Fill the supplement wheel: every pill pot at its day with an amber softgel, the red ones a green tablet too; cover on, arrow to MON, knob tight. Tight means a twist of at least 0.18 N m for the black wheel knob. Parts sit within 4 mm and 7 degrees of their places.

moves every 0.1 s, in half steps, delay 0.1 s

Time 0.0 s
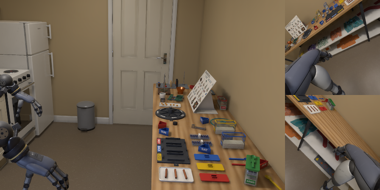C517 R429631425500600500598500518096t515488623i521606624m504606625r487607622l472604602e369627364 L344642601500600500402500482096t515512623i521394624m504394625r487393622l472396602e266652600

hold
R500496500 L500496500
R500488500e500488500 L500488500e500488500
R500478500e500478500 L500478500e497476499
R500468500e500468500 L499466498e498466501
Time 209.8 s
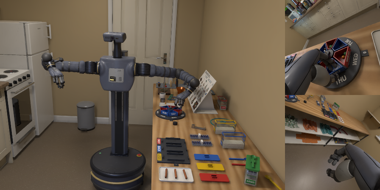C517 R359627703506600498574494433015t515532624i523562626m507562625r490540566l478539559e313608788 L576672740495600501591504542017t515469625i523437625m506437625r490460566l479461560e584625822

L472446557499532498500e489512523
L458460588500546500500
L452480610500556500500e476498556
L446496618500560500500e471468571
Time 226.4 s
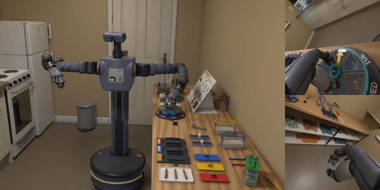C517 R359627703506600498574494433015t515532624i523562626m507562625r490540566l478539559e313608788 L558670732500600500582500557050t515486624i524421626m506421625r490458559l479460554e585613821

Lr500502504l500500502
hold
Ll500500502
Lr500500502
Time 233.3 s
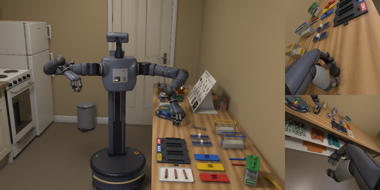C517 R393627682506600499589494456015t515532624i523562626m507562625r490540566l478539559e326608752 L562681683500600500454500589036t515479624i523429625m506428625r490460566l479461560e585618777

Li500505500m500504500
Lt500497500i500505500m500504500
Lt500497500i500505500m500504500
Lt500501500i500501500m500504500
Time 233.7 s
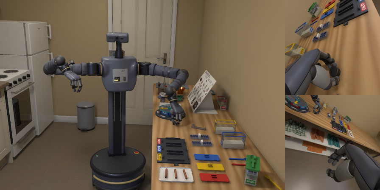C517 R393627682506600499589494456015t515532624i523562626m507562625r490540566l478539559e326608752 L562681683500600500454500589028t515476624i524434626m506432625r490460566l479461560e585618777

Lm500504500
Lt500495499i500503499m500501499
Lt501488498i499506499m500502499r500499498l500500498
Lt501490498i500504499m500501499r500500497l501500497
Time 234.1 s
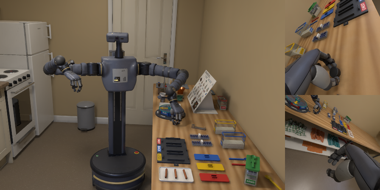C517 R393627682506600499589494456015t515532624i523562626m507562625r490540566l478539559e326608752 L562681683500600500454500589027t515477624i524436625m506434625r490460566l479461560e585618778

Lt501491498i499505499m500503499
Lt501491498r500500497l501499497
Li499506498r500500497
Lt501491498l500500498
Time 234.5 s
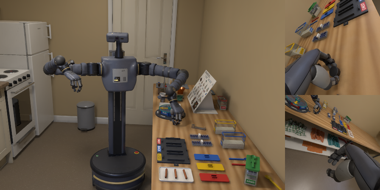C517 R393627682506600499589494456015t515532624i523562626m507562625r490540566l478539559e326608752 L562681683500600500454500589025t515475624i524435626m506434625r490460562l479460556e585618778

Lm500504498r500499497l500500498
L500498500t501490498l500500498
L500478500499498498500r500499497l500499498
L501452502499494498500t501489498l500499498
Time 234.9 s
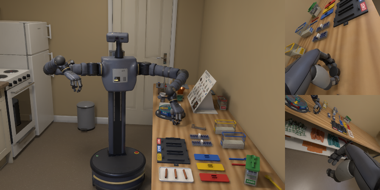C517 R393627682506600499589494456015t515532624i523562626m507562625r490540566l478539559e326608752 L562681683500600500454500589025t515475624i524436625m506434624r490459559l478460553e585618777

L499422515500480500500r500499498l500499498
L497406533502466499500e503462507
L497428559502446499500t501488497i499507498r500499499e502468506
L495466583500428500500t501487497m500505499r500499499e503482507
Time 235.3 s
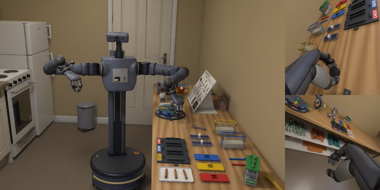C517 R393627682506600499589494456015t515532624i523562626m507562625r490540566l478539559e326608752 L562664688501600500438500578025t515475624i524436625m506434624r490458556l478458551e585613779

L493490595500422500500i499508498e502492506
L495496596503420501500
L496498598503418501500
L493498596502420499500e496488495
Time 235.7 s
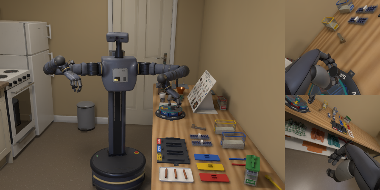C517 R393627682506600499589494456015t515532624i523562626m507562625r490540566l478539559e326608752 L561661708500600500405500532025t515475624i524436625m507434625r490457556l478458551e586611780

L493498595502424499500e498470501
L494498588502428499500e498448505
L496498570504442500500e498452507
L499498548504458500500e497470503
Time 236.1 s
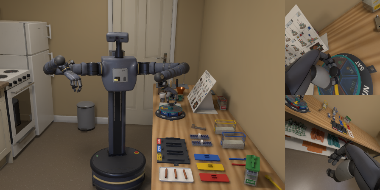C517 R393627682506600499589494456015t515532624i523562626m507562625r490540566l478539559e326608752 L559661727500600499402500478025t515475624i524436625m507434625r490457556l478458551e586605781

L499500526503476501500e499486503
Le497492499
hold
hold
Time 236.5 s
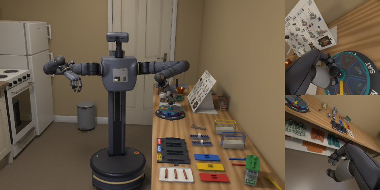C517 R393627682506600499589494456015t515532624i523562626m507562625r490540566l478539559e326608752 L559661732500600500407500464025t515475624i524436625m507434625r490457556l478458551e586600782

L498510501
L496518501e499498496
L498520501499500498500e495490493
L499516498t503487497m499505498e495488493
